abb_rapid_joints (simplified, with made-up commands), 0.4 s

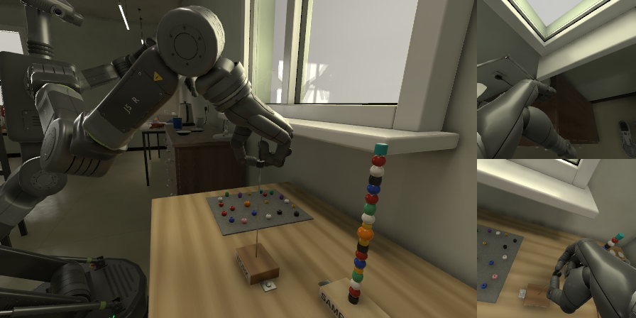R joints 3 64 68 67 56 -95 -11, 272 -767 207, 17 23 -96, 81 -59 0, 3, tips 18 33 106, 18 58 108, 7 44 67, -10 42 60, -22 40 55. L joints 116 3 -80 82 73 -96 77, 496 -86 363, 0 0 -100, -100 0 0, 96, tips 15 12 123, 21 -106 124, 4 -106 125, -13 -107 122, -28 -104 102. Torso joints 243. Camera -2 -1010 315, 65 72 -25, 74 -67 2
T_ROB_R: MoveAbsJ [3.2,63.9,67.5,66.6,55.5,-95.1,-11.2], v10, fine, tool0;
T_ROB_R: g_MoveTo 2.9;
T_ROB_R: Set_thumb [18.2,33.0,106.4];
T_ROB_R: Set_index [18.2,58.1,108.4];
T_ROB_R: Set_middle [6.6,43.6,67.5];
T_ROB_R: Set_ring [-9.7,42.0,60.0];
T_ROB_R: Set_little [-21.8,40.2,54.8];
T_ROB_L: MoveAbsJ [116.3,3.2,-80.1,82.3,73.4,-96.5,76.9], v10, fine, tool0;
T_ROB_L: g_MoveTo 96.0;
T_ROB_L: Set_thumb [15.1,12.0,123.1];
T_ROB_L: Set_index [21.1,-105.7,124.2];
T_ROB_L: Set_middle [4.0,-106.2,125.3];
T_ROB_L: Set_ring [-12.5,-106.9,121.6];
T_ROB_L: Set_little [-28.1,-104.4,102.2];
Set_torso [243.2];

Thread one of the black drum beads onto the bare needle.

T_ROB_R: MoveAbsJ [1.4,54.9,66.8,63.4,55.8,-86.4,-17.7], v300, fine, tool0;
T_ROB_R: g_MoveTo 0.3;
T_ROB_R: Set_thumb [17.2,34.2,106.0];
T_ROB_R: Set_index [19.3,55.2,107.1];
T_ROB_R: Set_middle [6.6,43.7,67.7];
T_ROB_R: Set_ring [-9.7,42.1,59.5];
T_ROB_R: Set_little [-21.6,40.2,54.9];
T_ROB_L: MoveAbsJ [116.4,3.2,-80.1,82.3,73.4,-96.5,76.9], v10, fine, tool0;
